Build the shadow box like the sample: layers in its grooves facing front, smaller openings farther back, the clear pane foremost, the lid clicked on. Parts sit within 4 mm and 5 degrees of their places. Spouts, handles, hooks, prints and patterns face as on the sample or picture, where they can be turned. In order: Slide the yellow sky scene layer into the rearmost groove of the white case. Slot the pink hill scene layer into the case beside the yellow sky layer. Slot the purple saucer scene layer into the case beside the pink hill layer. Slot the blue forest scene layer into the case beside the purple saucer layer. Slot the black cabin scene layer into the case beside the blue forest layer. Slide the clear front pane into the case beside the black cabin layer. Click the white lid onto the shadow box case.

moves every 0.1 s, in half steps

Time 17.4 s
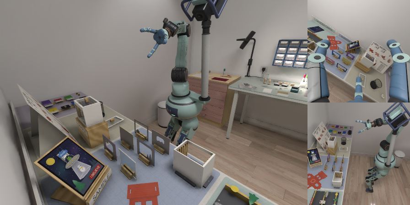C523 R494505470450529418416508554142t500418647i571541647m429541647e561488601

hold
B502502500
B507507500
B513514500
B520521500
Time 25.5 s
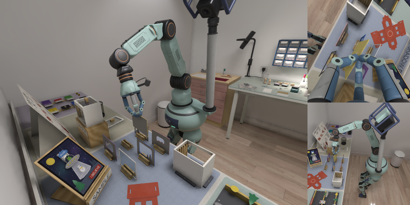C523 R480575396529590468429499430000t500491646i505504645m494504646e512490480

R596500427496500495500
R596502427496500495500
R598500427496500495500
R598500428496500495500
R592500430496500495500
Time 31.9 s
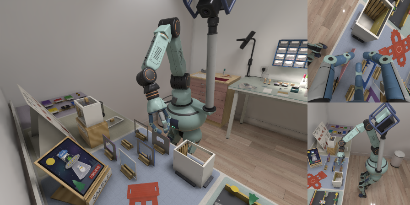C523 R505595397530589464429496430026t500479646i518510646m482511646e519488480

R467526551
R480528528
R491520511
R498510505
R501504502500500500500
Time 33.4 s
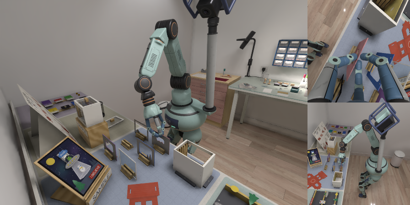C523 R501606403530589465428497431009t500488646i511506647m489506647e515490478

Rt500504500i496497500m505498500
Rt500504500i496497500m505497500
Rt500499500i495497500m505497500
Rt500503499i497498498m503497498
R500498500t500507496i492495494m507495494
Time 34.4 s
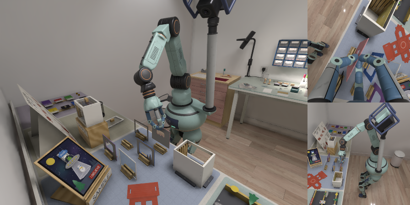C523 R502594402530589465428497431000t500490646i506504645m494504646e518486483

R518428479499500496500
R528434463498500494500
R534444452498500494500
R543456441496500495500
R550466430496500495500
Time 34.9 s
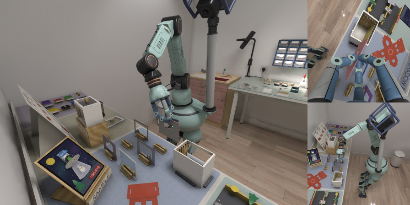C523 R511578390533587463428498431000t500490646i506504645m494504646e522485485

R557476419496500493500
R561486414496500493500
R556496422496500493500
R547500433496500495500
R537504447497500497500
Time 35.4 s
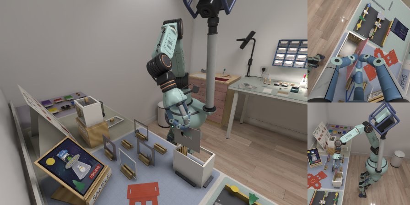C523 R526576369537584461428500431000t500490646i506504645m494504646e523490473

R527506461
R514504478497500499500
R506504492
hold
hold
R500500500
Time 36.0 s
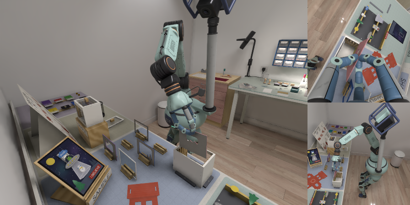C523 R529577365538584460428500431000t500490646i506504645m494504646e524492469

hold
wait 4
R499508498501498497500
R499514496502496495500
R499518496
R498516501499498498500
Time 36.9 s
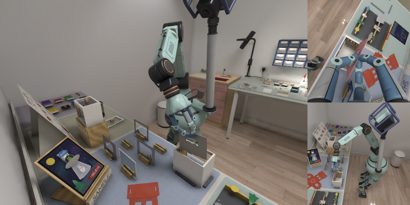C523 R529579365541583462429502430000t500490646i506504645m494504646e523493466

R498510505
R496506506
R494506506
R495506504503500501500
R500508500506500504500
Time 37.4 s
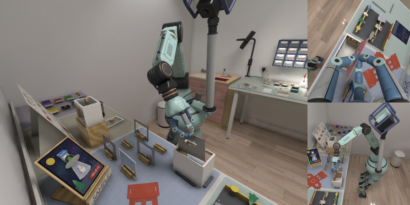C523 R528581366541583462430503429000t500490646i506504645m494504646e522494466

R506512494506500506500
R509518490507500508500
R509524490510500509500
R506530494
R505536496504500505500
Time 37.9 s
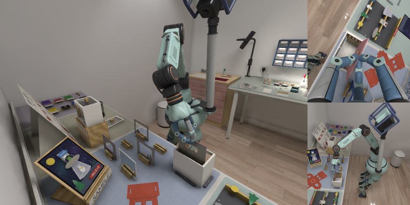C523 R529587364535588468429503429000t500490646i506504645m494504646e523496462

R503542497
R502544499
R498536501
R498524501
R500516500
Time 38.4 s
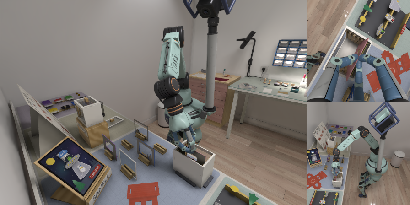C523 R529597364534589469429502429000t500490646i506504645m494504646e523499458

R500514500
R500508500
hold
hold
R500502500t500508496i491495494m509494494
R500504500t500503499i497498498m503498498
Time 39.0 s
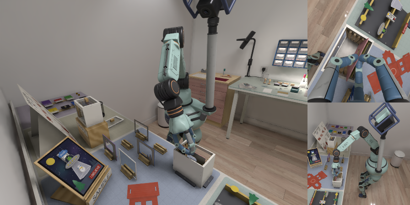C523 R529599364534589469429502429000t500490646i506504645m494504646e522500457

Rt500499500i501500500m499501500
Rt500497500i503501500m497501500
Rt500496500i503502500m497501500
hold
Rt500499500i502501500m497502500
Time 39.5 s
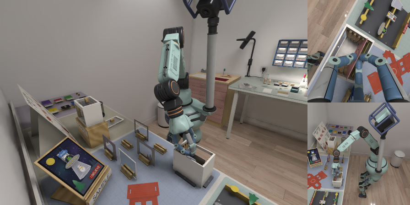C523 R529599364534589469429502429008t500486647i509506646m491505646e522500457

Ri503501500m497502500
Ri503501501
R498488501m498501501
R491472503t500496500i504502501m496502501
R464466512501500502500t500494500i506503500m494503500
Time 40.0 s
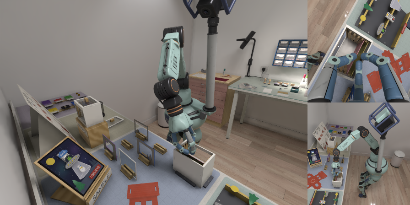C523 R529597364534589469429502429014t500485647i513507647m487508647e522499458

R434470523503502503500
R409482531504502505500t500497500
R398496535504500505500
R392502537504500507500
R392504537504500507500
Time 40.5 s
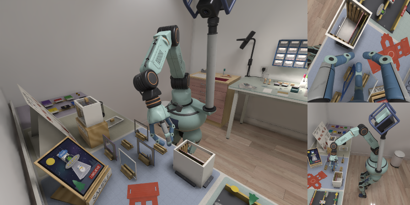C523 R504593373530591471429501430025t500480647i518510646m482510646e515498463

R394504536504502507500
R391504535505502509500
R392504537505500509500
R392504537504500507500
R392504537504502507500
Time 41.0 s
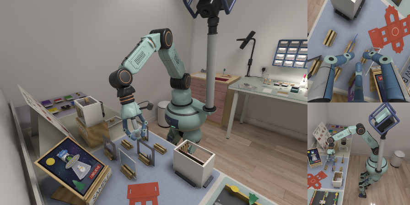C523 R475594383524594474428500430025t500480647i518510646m482510646e505501465

R392504537505502509500
R394504536503500508500
R400508534503500508500
R415512529
R431516521504502505500
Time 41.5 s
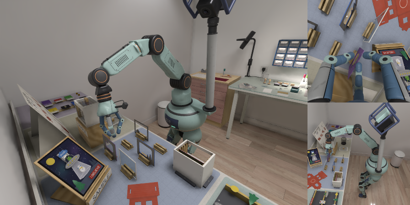C523 R447596392519595477428497431025t500480647i518510646m482510646e493508466

R455520515
R473520509
R489514504
R497508499
hold
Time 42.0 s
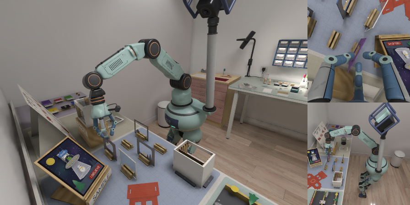C523 R440600395517596478428497431025t500480647i518510646m482510646e489512465

R500500500
hold
hold
R500512500
R499522498t500505500i496498500m503498500
R499524498
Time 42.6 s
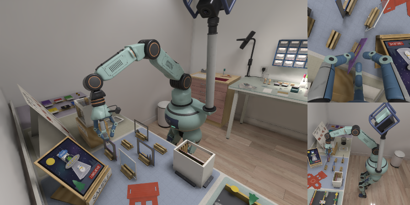C523 R440602395517596478428497431023t500481647i517510646m483510646e489513465

R499520498t500505500i496498500m504498500
R500512500t500505500i496498500m504498500
Rt500505500i496498500m504498500
R500500500t500505500i496498500m504498500
Rt500505500i496497500m504498500
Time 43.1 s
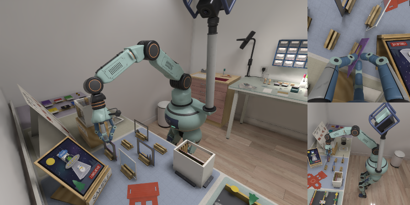C523 R440605394517596478428497431009t500489647i511507647m489507646e488514464

Rt500505500i496497500m504498500
Rt500500499i500499500m504497500
Rt500499499i500500499m504497500
Rm505496499
R500498500t500504499i496497498m503497498
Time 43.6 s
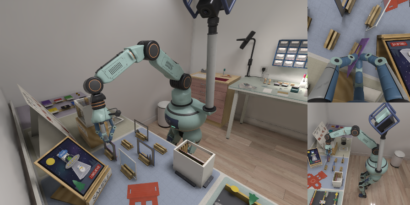C523 R440605394517596478428497431004t500489647i509506646m493505647e488514464

R500486500t500509496i491494495m507495495
R500470500t500512494i487492492m511492491
R504448501t500512494i487492492m512492491
R510430499
R528420495
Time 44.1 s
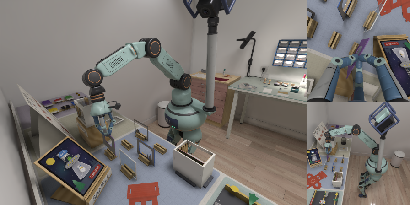C523 R441594394517596478428497431000t500491646i506504645m495504646e491510466

R547420488497498499500
R571428480497498497500
R588444474499500496500
R604458469499500496500
R605474468498500494500
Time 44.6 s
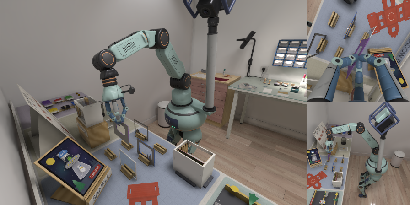C523 R461577388519595477428497431000t500491647i506504645m495504646e503499469

R607484468498500494500
R611492466498500494500
R609498467
R609500467497500497500
R611500466496498495500
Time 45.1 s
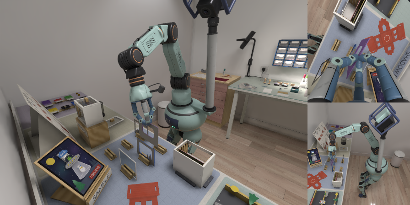C523 R491575379522594475428498431000t500491647i506504645m495504646e515493471

R611500466498498494500
R607500468499500496500
R607500468497500497500
R596500472496500495500
R583502476
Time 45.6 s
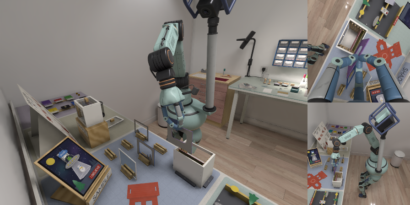C523 R521575370525593473428499431000t500491647i506504645m495504646e524492469

R561502481
R544504487
R525504492
R511504496
R502504499499500498500
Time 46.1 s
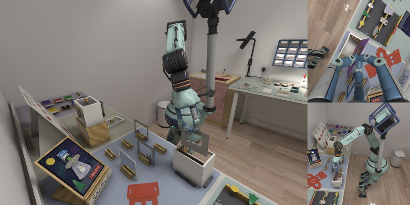C523 R532576367526593473428499431000t500491647i506504645m495504646e527492467

hold
hold
hold
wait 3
R499506498498496494500
R499512498497494491500
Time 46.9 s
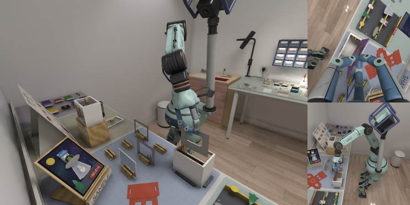C523 R532577367528592472429501430000t500491647i506504645m495504646e527493466

R497516499
R498516501
R497512503
R494506506
R494504506
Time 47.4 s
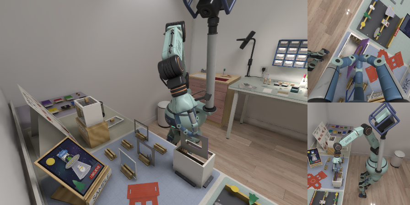C523 R531580367531591472430502429000t500491647i506504645m495504646e525493466

R495506504
R502510499503500503500
R506512494509500508500
R509518490510500509500
R509522490509500508500
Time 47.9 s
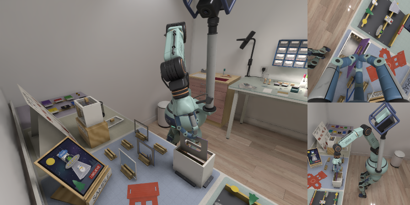C523 R531583367527593476430502429000t500491647i506504645m495504646e526495463

R506514494
hold
hold
hold
R502516499501500502500
